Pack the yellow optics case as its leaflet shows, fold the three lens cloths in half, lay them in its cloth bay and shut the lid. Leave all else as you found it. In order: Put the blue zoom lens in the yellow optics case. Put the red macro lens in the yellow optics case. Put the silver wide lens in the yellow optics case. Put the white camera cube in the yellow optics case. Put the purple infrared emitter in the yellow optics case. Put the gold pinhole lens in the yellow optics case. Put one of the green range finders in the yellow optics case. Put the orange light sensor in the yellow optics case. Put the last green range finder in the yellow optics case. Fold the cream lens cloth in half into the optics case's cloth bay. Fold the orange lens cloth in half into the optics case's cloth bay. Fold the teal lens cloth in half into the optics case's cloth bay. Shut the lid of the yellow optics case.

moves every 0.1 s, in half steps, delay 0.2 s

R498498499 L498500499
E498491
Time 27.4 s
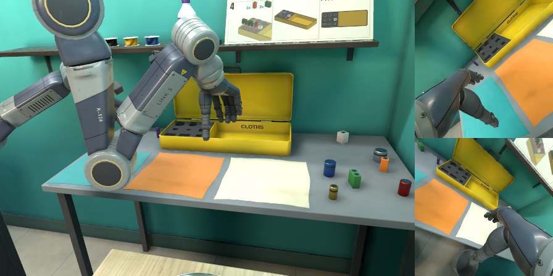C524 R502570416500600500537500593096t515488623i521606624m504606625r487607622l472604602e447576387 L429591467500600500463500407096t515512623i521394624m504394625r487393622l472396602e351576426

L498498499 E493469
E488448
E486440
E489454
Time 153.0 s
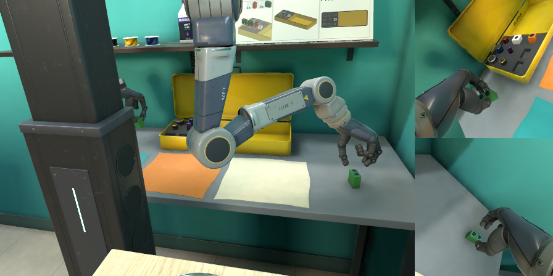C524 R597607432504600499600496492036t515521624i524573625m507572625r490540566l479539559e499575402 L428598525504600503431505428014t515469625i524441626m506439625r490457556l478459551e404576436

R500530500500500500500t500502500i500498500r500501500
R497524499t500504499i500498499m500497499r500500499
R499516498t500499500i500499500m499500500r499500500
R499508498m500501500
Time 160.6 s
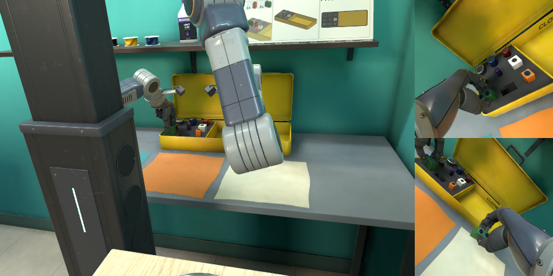C524 R524598473501600504508496600014t515532624i523561625m506561625r490543556l478542551e518561369 L459606515501600505481505402014t515469624i524441626m506439625r490457556l478459551e399575433

L499508498
L499508498
L499508498
L499506498
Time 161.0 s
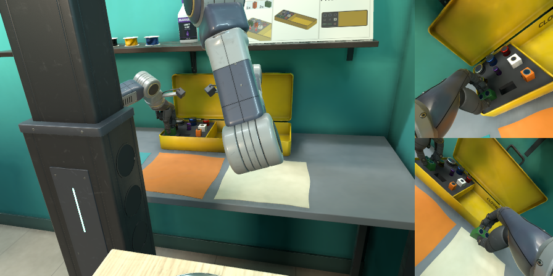C524 R524598473501600504508496600014t515532624i523561625m506561625r490543556l478542551e518561369 L459608515501600505481505402014t515469624i524441626m506439625r490457556l478459551e398575433

L499504498
R497500499 L499504498
hold
L499500498
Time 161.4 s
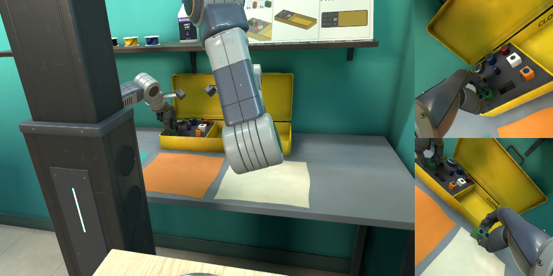C524 R524598473501600504508496600014t515532624i523561625m506561625r490543556l478542551e518561369 L460609515501600505481506402014t515469624i524441626m506439625r490457556l478459551e398575433

hold
hold
R499498498
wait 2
Lt503483495i498510497m500506498
Lt501492498i499505499m500503499
Lt500501500i500499500m500499500
Lt500502500i500498500m500498500
Lt500503500i500497500m500497500
Lt500503500i500496500m500496500
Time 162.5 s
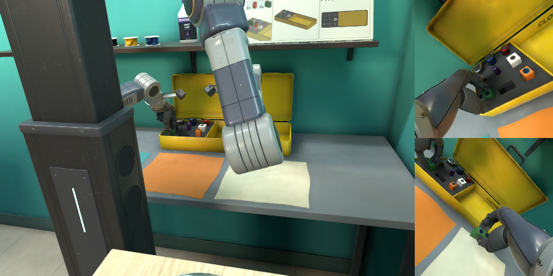C524 R523598473501600504508496600014t515532624i523561625m506561625r490543556l478542551e518561369 L460609515501600505481505402015t515470624i524440626m507438625r490457556l478459551e398575433

Lt500503500i500494499r500501502l500501501
Lt500501500i500496499r500502506l501502505
Lr500500505l500501504
Lr500501503l500501503
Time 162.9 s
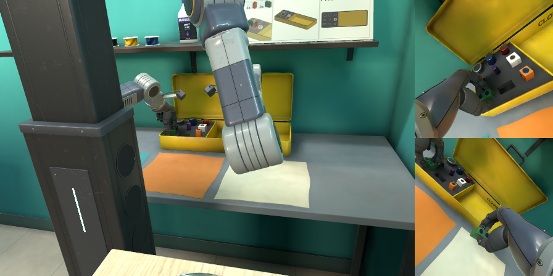C524 R524598473501600504508496600014t515532624i523561625m506561625r490543556l478542551e518561369 L460609515501600505481505402023t515473624i524435626m507434625r490458556l478459551e398575433

Lr500500502l500500502
Lr500500503
Ri500493498m500492496 Lr500500502l501500502
Lr500500502
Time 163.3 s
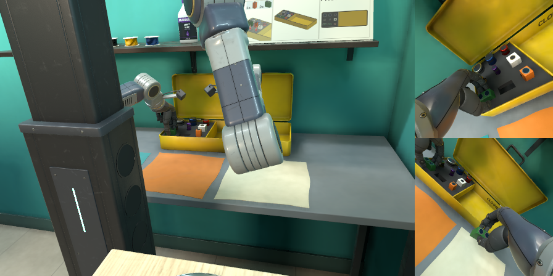C524 R523598473501600504508496600014t515532624i523561625m506561625r490543556l478542551e518561369 L460609515501600505481505402025t515474624i524433625m507434625r490459562l478460556e398575433

Lr500500502l500500502
Ll500500502
L497492499r500501501
L497480499r500501501
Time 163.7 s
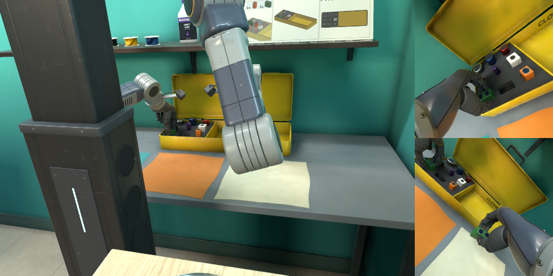C524 R523598473501600504508496600014t515532624i524561625m506562625r490543556l478542551e518561369 L460609515501600505481505402025t515474624i524433625m507434625r490459565l478461558e398575433

L497466499
L493458499t500501500i500499500m500498500
L469462501500506500500
L441476505500514500500i500499500
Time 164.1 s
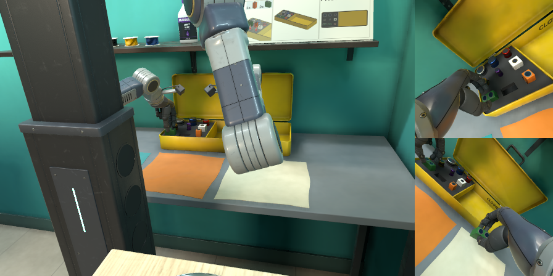C524 R523598473501600504508496600014t515532624i524561625m506562625r490543556l478542551e518561369 L459604515502600505481505402025t515474624i524433625m507434625r490460566l478461559e399575433

R493498504 L422486507498520501500t501502500i500498500m500498500
R487496510500502500500 L415490508498520501500
R476496518500504500500 L415492508500520500500t500503500i500497500m500497500
R466496528500504500500t502515495 L416494510498520501500t500501500i500499500m500499500
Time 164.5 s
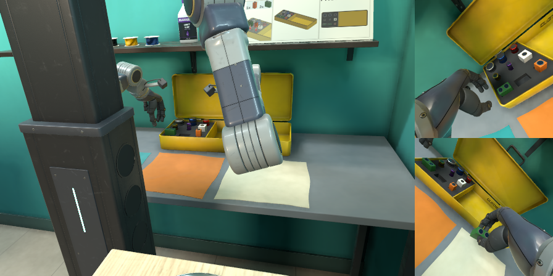C524 R523598474501600504508496600014t515532624i524561625m506562625r490543556l478542551e518561369 L446599517501600504470504405029t515475624i524431625m507431625r490460566l478461559e397575429

R454494540498506501500 L416494510498520501500t500503500i500497500m500497500
R445494549498508501500 L416494510500522500500t500501500i500499500m500499500
R440492552500508500500 L423494509500520500500t500503500i500497500m500497500
R440492552500508500500 L435494507498516501500t500502500i500499500m500499500
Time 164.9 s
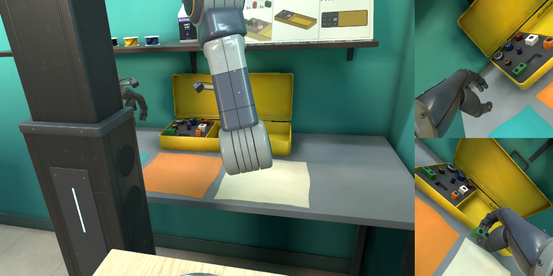C524 R514597482500600503512497599014t516532624i524561625m506561625r490543556l478542551e516567377 L427597519502600503456504410034t515478624i524428625m507428625r490460566l478461559e398574424

R440492552500508500500 L454496503499512503500t500502500i500498500m500498500
R442492551498508501500 L469496501501508502500
R441494549498506501500 L481498499500504500500t500501500
R437494547500506500500
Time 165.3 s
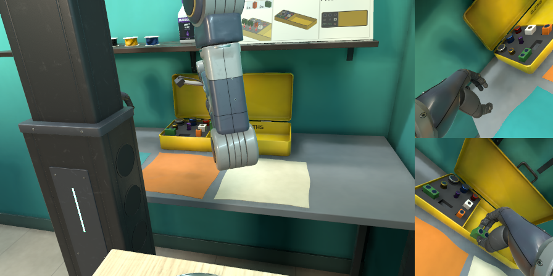C524 R501596494501600503519497598014t516532624i524561625m506561625r490543556l478542551e511573393 L414596521502600503446504416038t515480624i524426625m507426625r490460566l478461559e402575428

R434496542
R432500538
R430502535
R433504533
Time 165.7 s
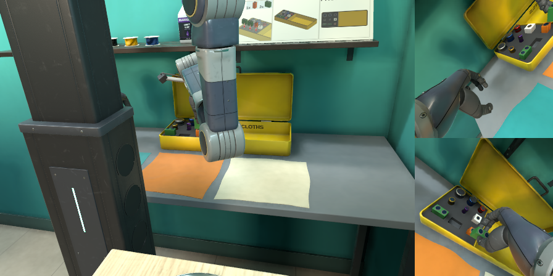C524 R487595504501600502522498598014t516532624i524561625m506561625r490543556l478542551e505576408 L413596521502600503445504416040t515480624i524426625m507426625r490460566l478461559e403575429

R449516524
R468532513
R486534503
R496526500
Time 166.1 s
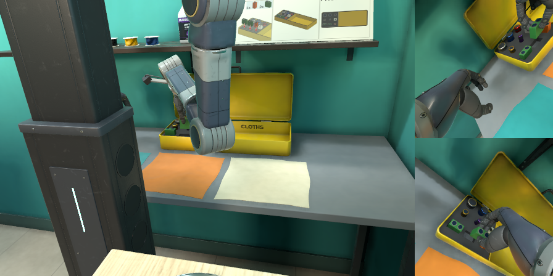C524 R474598511501600502522498598014t516532624i524561625m506561625r490543556l478542551e500575418 L413596521502600503445503416040t515480624i524426625m507426625r490460566l478461559e403575429

R497514499
R499504498
hold
hold
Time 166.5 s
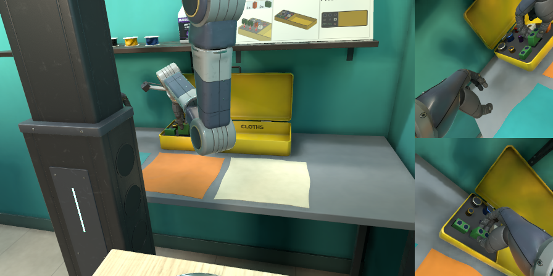C524 R472603512501600502522498598014t516532624i524561625m506561625r490543556l478542551e500575417 L413596521502600503445503416040t515480624i524426625m507426625r490460566l478461559e403575429

hold
hold
R503500496
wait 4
R501498497
hold
R500500496
hold
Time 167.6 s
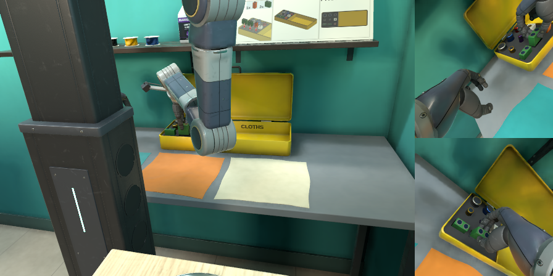C524 R473603511501600502522498598014t516532624i524561625m506561625r490543556l478542551e501576417 L413596521502600503445503416040t515480624i524426625m507426625r490460566l478461559e403575429

R501500497
R502502499
R502506499
R499508498
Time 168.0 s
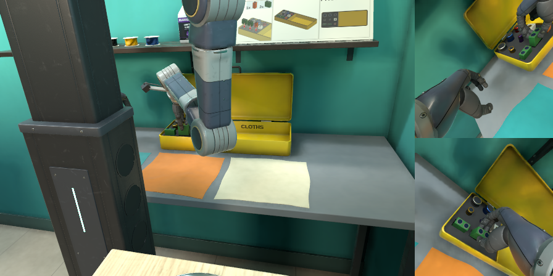C524 R473603511501600502522498598014t516532624i524561625m506561625r490543556l478542551e501576416 L413596521502600503445503416040t515480624i524426625m507426625r490460566l478461559e403575429

R499508498
R501508497
R501506497
R501506497
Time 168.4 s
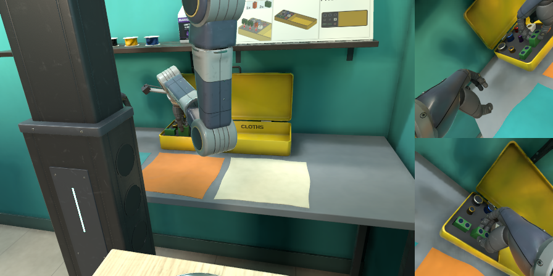C524 R473605511501600502522498598014t516532624i524561625m506561625r490543556l478542551e501576416 L413596521502600503445503416040t515480624i524426625m507426625r490460566l478461559e403575429

R499508498
R500508500t502515495i498492497m499493497
R502506499
R501506497
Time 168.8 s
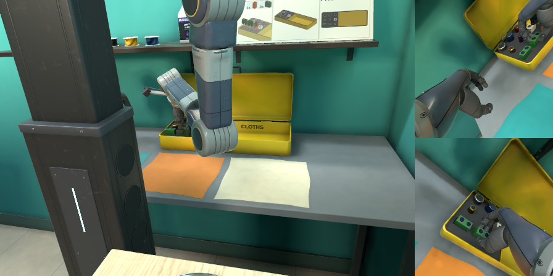C524 R473607511501600502522498598014t516532624i524561625m506561625r490543556l478542551e501576416 L413596521502600503445503416040t515480624i524426625m507426625r490460566l478461559e403575429

R501506497
R499506498
hold
R501504497
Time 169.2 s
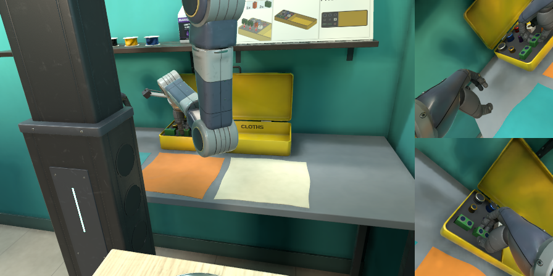C524 R473609511501600502522497598014t516532624i523562625m506561625r490543556l478542551e502576415 L413596521502600503445503416040t515480624i524426625m507426625r490460566l478461559e403575429

hold
hold
R499500498
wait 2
R501500497
R501498497
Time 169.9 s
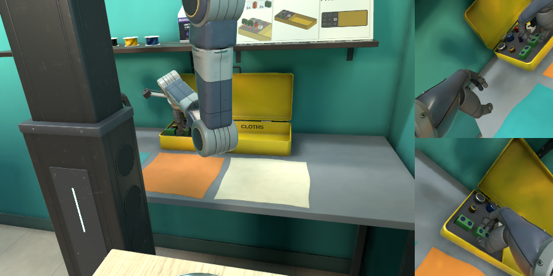C524 R472609511501600502522498598014t516533624i523562625m506561625r490543556l478542551e501576415 L413596521502600503445503416040t515480624i524426625m507426625r490460566l478461559e403575429

hold
hold
hold
Rt501513496i499493498m500494498
Rt500505498i500497499m500498499
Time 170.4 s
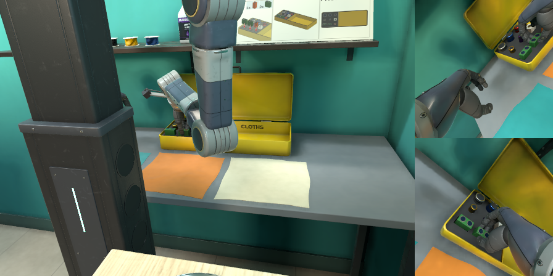C524 R472609511501600502522498598014t516532624i523562625m506561625r490543556l478542551e501576415 L413596521502600503445503416040t515480624i524426625m507426625r490460566l478461559e403575429

R500500500t500499500i500501500m500501500
Rt500498500i500502500m500502500
Rt500497500i500503500m500503500
Ri500503500
Ri500502500m500502500r500499501l500500501
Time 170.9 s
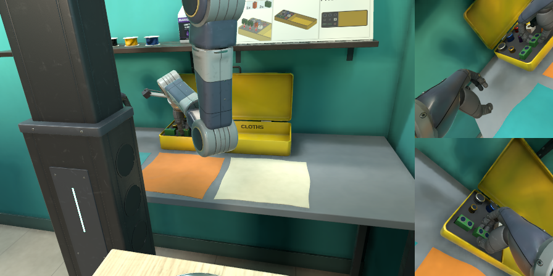C524 R472609511501600502522498598018t516530624i524563625m506563625r490543556l478542551e501576416 L413596521502600503445503416040t515480624i524426625m507426625r490460566l478461559e403575429

Rt500498500m500502500r500498503l501498503
Ri500501500r500496504l500499503
Rr500498506l501498505
Rm500501500l500500503
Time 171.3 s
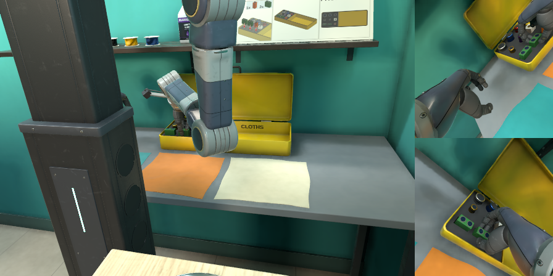C524 R472609511501600502522498598023t515528624i524566625m506566625r490542557l478541552e501576416 L413596521502600503445503416040t515480624i524426625m507426625r490460566l478461559e403575429

Rt500499501l500500503
Rr500500502l500500502
R501498497i500501500r500500502 L499498498
R501492497r500500502l501500501e500492500 L499490498e501492502
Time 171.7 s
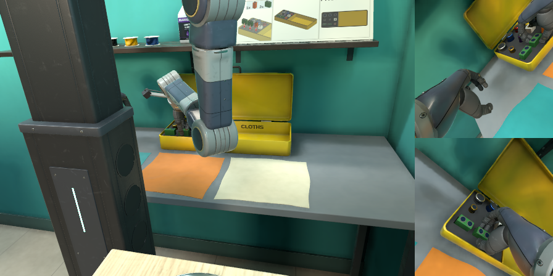C524 R472609511501600502522498598026t515526624i524567625m506567625r490540563l478540557e501576416 L413596521502600503445503416040t515480624i524426625m507426625r490460566l478461559e403575429

R501476497r500500502l501500501e500478500 L502476499e501478502
R499460498e498464501 L502460499e499466503
R499452498l500499501e499460503 L501452497e500460504
R501450497e499460503 L501450497e503460505
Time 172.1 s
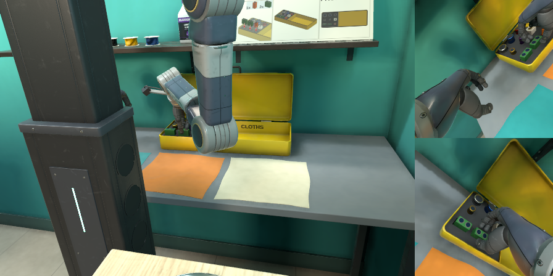C524 R472605511501600502522498598026t515526625i524567625m506567625r490540566l479540559e501573415 L413593521502600503445504416040t515480624i524426625m507426625r490460566l478461559e403573429

R502456499e498460501 L499456498e502460503
R500468500e500460500 L499466498e499460498
R499482498e502470499 L501482497e497468495
hold
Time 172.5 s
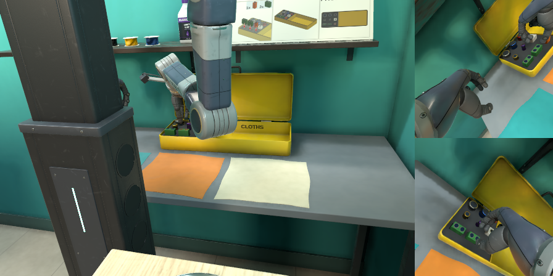C524 R472595511500600502522498598026t515526625i524567625m506567625r490540566l478539560e501564416 L413582521502600503445504416040t515480624i524426625m507426625r490460566l478461559e403564430

hold
hold
R502498499
hold
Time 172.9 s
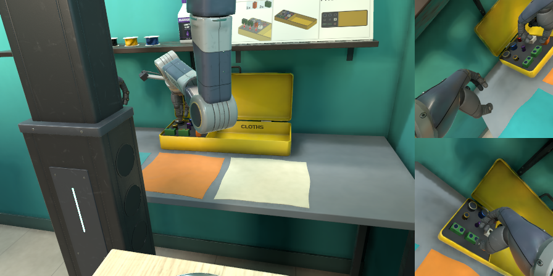C524 R472594511501600502522498598026t515526625i524567625m506567625r490540566l478539560e501561416 L413581521502600503445503416040t515480624i524426625m507426625r490460566l478461559e403560429

R507498492
R516498484t500498500i500502501m500502501
R530500472 L508500493
R544502459501500502500i500501500 L518500488500498500500t500501500
R558502449t500498500i500502500m500503500 L534502479500496500500
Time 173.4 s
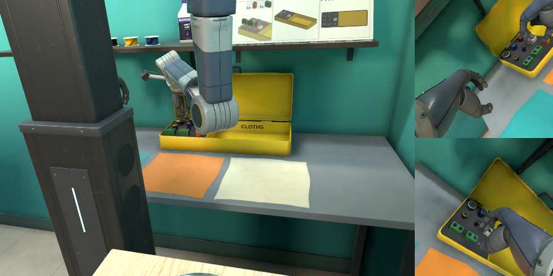C524 R474594510501600502522498598027t515526625i524568625m506568625r490540566l478539560e503561414 L413581521502600503445503416040t515480624i524426625m507426625r490460566l478461559e403560429

R569502439499500503500t500500499i500500499m500501500 L549504468500494500500i500499500m500499500
R573502434t500496500i500504500m500504500 L563506460500494500500
R575502433499502503500t500499500i500501500m500501500 L574508452499492498500t500501500m500499500
R576502435t500495500i500505500m500504499 L579510449499490498500
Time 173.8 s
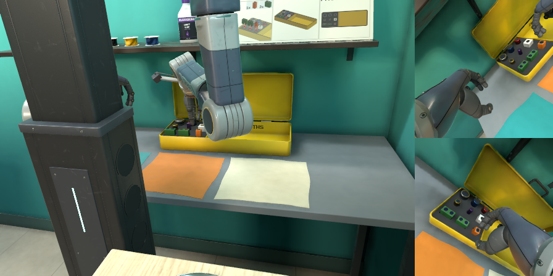C524 R486594499499600502522498598032t515524624i524570625m506571626r490540566l478539560e510560400 L420582517502600502448503415041t515481624i524425625m507425625r490460566l478461559e400559423

R574502436t500499500i500501500m500501500e533466420 L582510450500490500500t500502500i500499500m500499500
R574502436499500503500t500495500i500505500m500505500 L582508450499492498500
R574504436 L581508448499492498500i500499500m500499500
R575508437501502502500 L580510451499490498500
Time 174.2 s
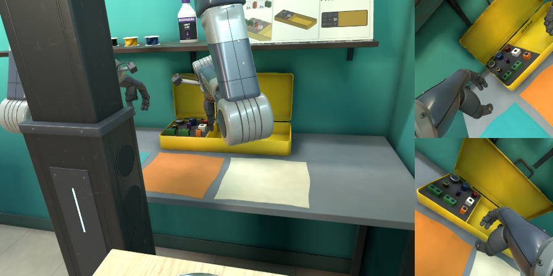C524 R503595485498600502523498597039t515520624i524574625m506574625r490540566l478539560e517554382 L437584506502600502453503412042t515482624i524425625m507424625r490460566l478461559e393556415

R575512437e529446433 L579512449499490498500i500499500m499499500
R576518439e536442441 L578514447499490498500
R574520440499500503500 L576516448499492498500
R574520440 L574520447499492498500
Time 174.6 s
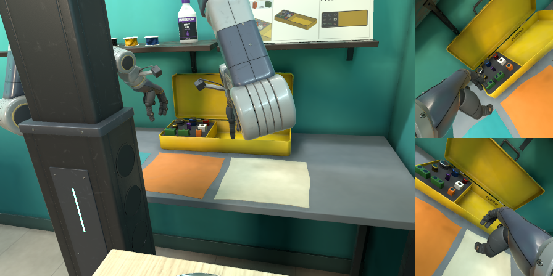C524 R519597470496600502524499597046t515517624i524577625m506578625r490540566l478539560e523543366 L455587495503600501460503409045t514483624i524424625m507423625r490460566l478461559e389556416

R575518442 L572526444498492497500
R575518442501502502500 L571528442498494497500
R575518442 L569528443497494499500
R569520448e552432491 L563526449497494499500
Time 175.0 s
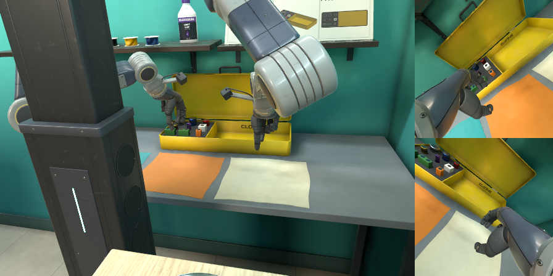C524 R536601457495600502523499597046t515517624i524577625m506578625r490540566l478539560e533528356 L472592482504600501465502406045t514483624i524423625m506423625r490460566l478461559e390559425

R558520456e536452498 L553522456499494498500
R549520461e515474498 L550520458498496497500
R547526465500502500500e503492498 L556524453498496497500
R542530469e504500503 L563528444499494498500
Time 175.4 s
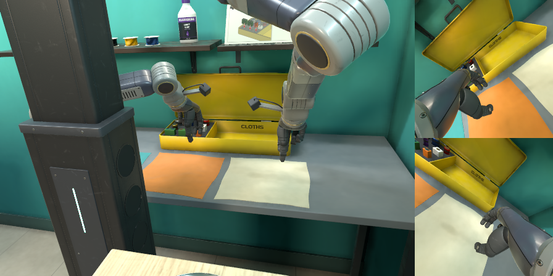C524 R552605446494600503524499597046t515517624i524577625m506578625r490540566l478539560e544513354 L487597471505600501470502405045t515483624i524423625m506423625r490460566l478461559e398561438

R533526477e502504503 L567530444499494498500
R522520486e495512503 L567534449
R509510491e494510501 L557536459497498499500
Re497502499 L544534468
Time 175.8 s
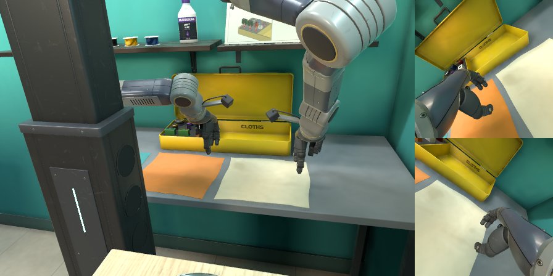C524 R562611439494600503525499597046t515517624i524577625m506578625r490540566l478539560e545512354 L501604459506600500474502404045t515483624i524423625m506423625r490460566l478461559e413559451

L531528478
R496498500 L519518485499500498500
L508508493
L501502497
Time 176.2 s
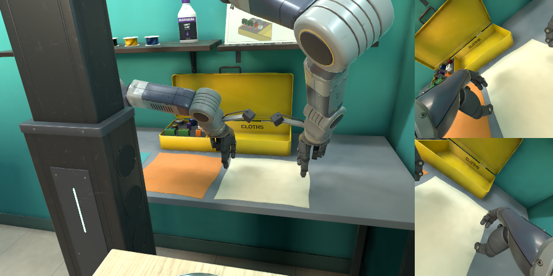C524 R563613438493600503525499597046t515517624i524577625m506578625r490540566l478539560e544513354 L512611452506600500475501403045t515483624i524423625m506423625r490460566l478461559e427555454

hold
hold
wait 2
R497498502
hold
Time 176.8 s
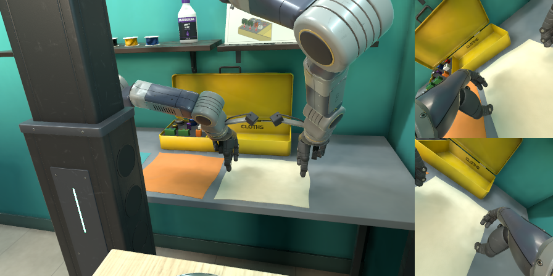C524 R563613438494600503525499597046t515517624i524577625m506578625r490540566l478539560e544513354 L513613451507600499475501403045t515483624i524423625m506423625r490460566l478461559e429555453

R496500500
hold
R497498499
hold
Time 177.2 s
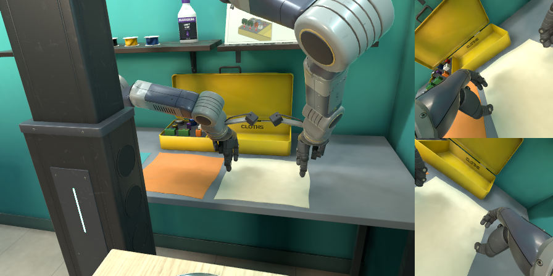C524 R563613438493600503525499597046t515517624i524577625m506578625r490540566l478539560e545513354 L513613451507600499475501403045t515483624i524423625m506423625r490460566l478461559e429555453

Re486512496
Re455536489
Re427556488
Re417562496
Re419564506
